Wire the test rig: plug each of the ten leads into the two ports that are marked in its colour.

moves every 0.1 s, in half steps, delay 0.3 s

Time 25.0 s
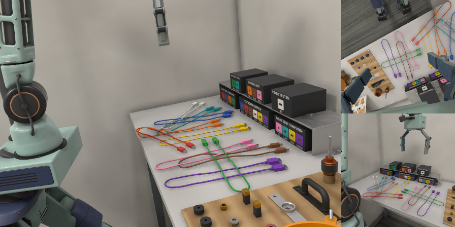C518 R497520456499600500498500600138e409458462

hold
R511506514501498496500
R528518533502496489500
R545528553502494481500
R558536565504492472500
R561536568505490466500
R559534569506488464500
R556532565506488462500
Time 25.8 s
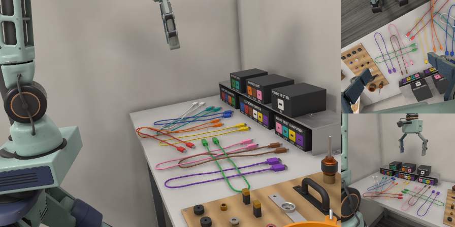C518 R506526466512599502493499600138e409458463

R555534563506488462500
R558534567506488464500
R561536570506488464500
R556534565506490470500
R545526553505494478500
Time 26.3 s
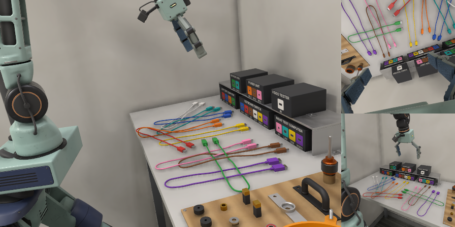C518 R522536483543590509482499598138e406458463

R530516534503496487500
R513508513
hold
R500500500
hold
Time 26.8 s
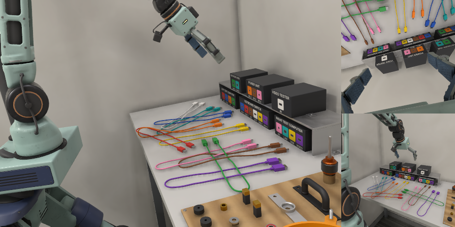C518 R532542495557581514477500597138e410458466

hold
B500502500
B498508500
B497515500
B495522500
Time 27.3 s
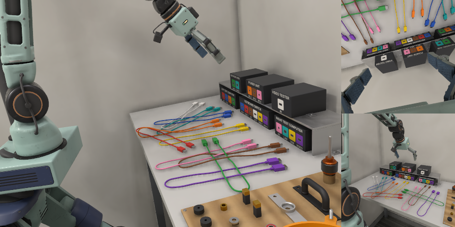C518 R532542496557581514477500597138e410458467

R500500500 B494528500
B494531500
B494533500
B493532500
B493530500
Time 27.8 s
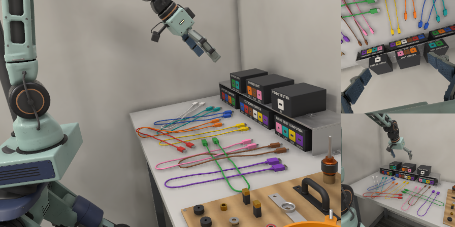C518 R529542508557581514476500597138e407458479

B494526500
B496520500
B498512500
B499505500
hold
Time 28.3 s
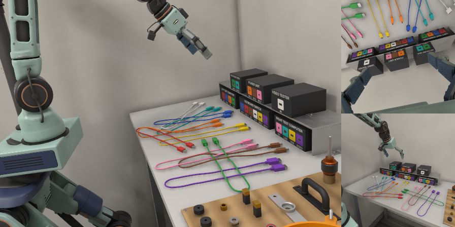C518 R525542523557581514477500597138e404458494

hold
R500502500 B500500500
R500512500e500512500
R500526500e500526500
R500538500e500538500
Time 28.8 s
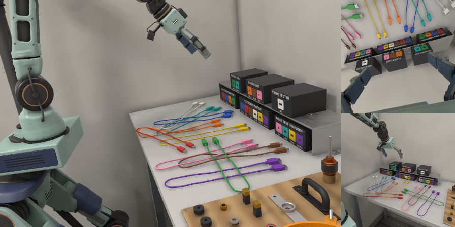C518 R525542524557581514477500597138e403458495

R500548500e502542502
R500552500e502542502
R500544502e500540500
R500540500e500540500
R500538500e500540500
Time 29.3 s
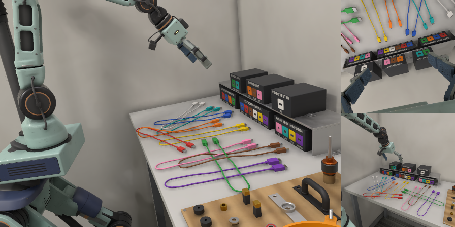C518 R525553524557581514477500597138e404468495

R500540500e500540500
R500538500e500540500
R500540500e500540500
R500540500e500540500
R500540500e500540500
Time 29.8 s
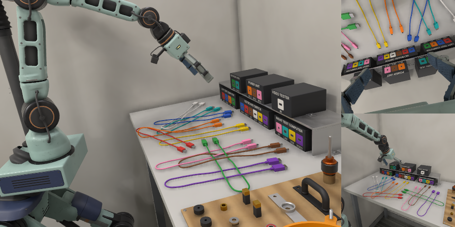C518 R525564524557581514477500597138e404479495

R500538500e500540500
R500532500e498540498
R500520500e495534497
R500508500
hold
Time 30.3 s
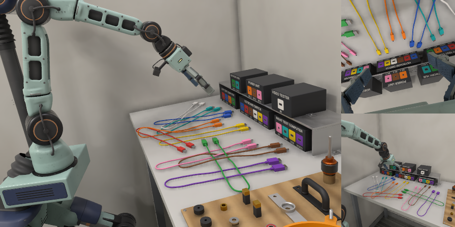C518 R525574524557581514477500597138e404490495

hold
hold
hold
R510516516500502500460
R522534532500504500460
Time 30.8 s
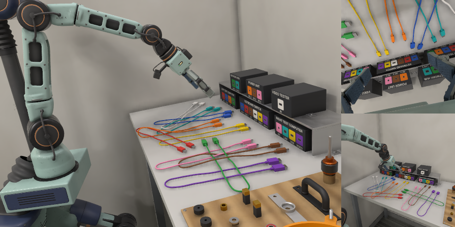C518 R525575524557581514477500597138e403492495

R532554550500506500460
R537560557500510500460
R541566565500512500460
R538564561500510498460
R532552550500506498460
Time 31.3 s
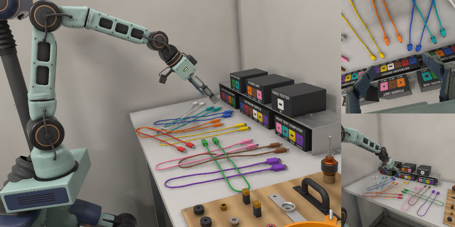C518 R533587535557582510483500599098e413495502

R525538537500504500460
R515518519500502500465
hold
hold
R500500500
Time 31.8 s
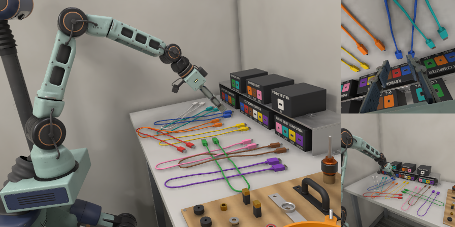C518 R539598545557582506488501599026e424502515

R500502500
R509512502502502500500
R517522502502504498500
R517530502
R513528503
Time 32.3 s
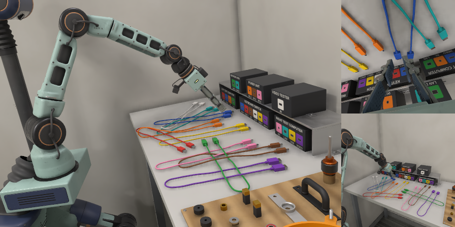C518 R540598545558581507488500599026e425502515

R509520502
R506514501
R502506500500500500500
hold
R500502500500500500474
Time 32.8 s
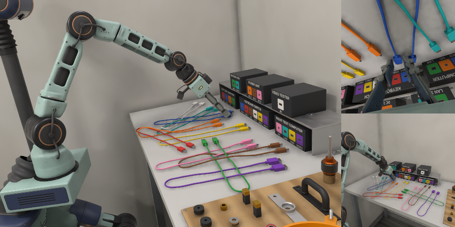C518 R544605546559581506489500599026e429505518

R500500500
R500500500
hold
hold
hold
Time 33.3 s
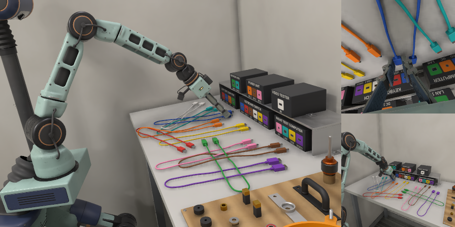C518 R543605546559581506489500599019e429505518

R500496500
R499476504
R497458513500498500500
R487464544500496500500
R478484575500492500500
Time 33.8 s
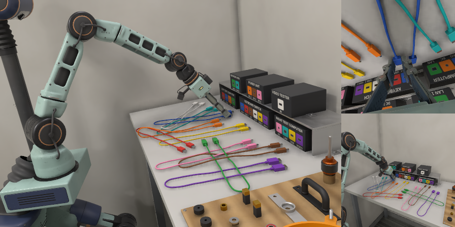C518 R543603546559581506489500599019e428505518

R474498592498490500500
R472500594500490500500
R472500594502490500500
R473502590502490500500
R477504579500492500500
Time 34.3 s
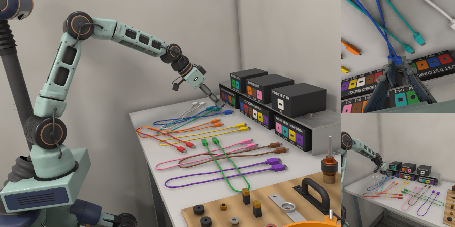C518 R537598568558581510482500598019e425505523

R483506561
R500504537
R514502515
R513500503
hold
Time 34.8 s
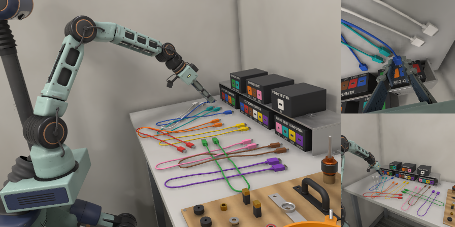C518 R534599584557581512478501597019e425509531

hold
hold
R526500506
R550498511
R547500510
R530498507
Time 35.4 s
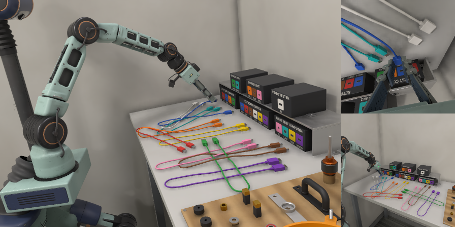C518 R537599585558581513477500597019e427511532

R526498506
R526500506
R524500507
R530500507
R528500506
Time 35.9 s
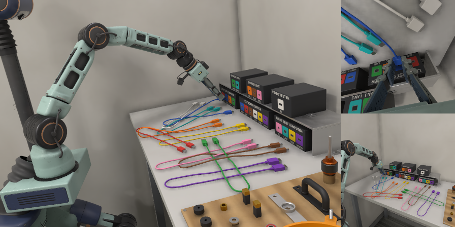C518 R546599587557581513477500597019e435517534

hold
hold
R508500500
R502500500501500496510
R500500498501500496506
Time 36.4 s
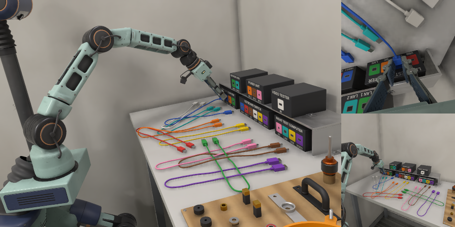C518 R548599587555582512477501597019e437519534

hold
hold
R498496500500500500500
R492478490
R486464474500504500503
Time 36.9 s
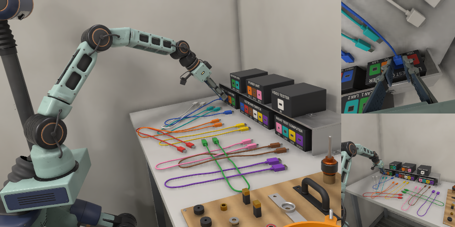C518 R548599587557581513477500597025e436517534

R485476442500514500500
R488500412500522500500
R492514399500526500500
R492514399500528502500
R494512417498522502500
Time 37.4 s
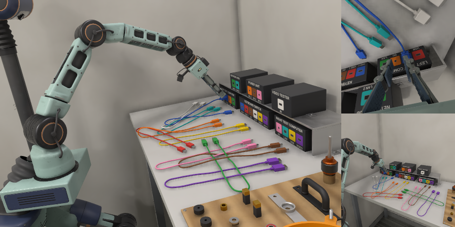C518 R545595572559581506489500599028e430511530

R497510439498514500500
R497506468
hold
hold
hold
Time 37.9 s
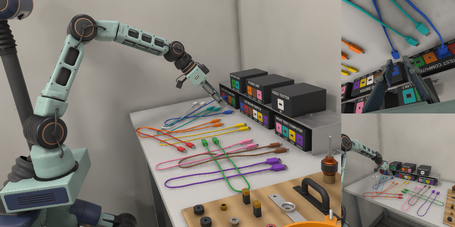C518 R543598556559581498503500600028e426507527

hold
hold
R508512500500502500500
R514524499500504500500
R516530498
R513526501
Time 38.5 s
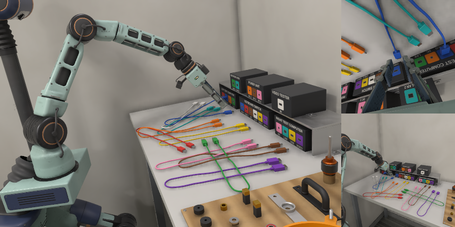C518 R543598556559581498503501600028e427508527

R508522500
R504516501
R502506500
hold
R500500498500500500472
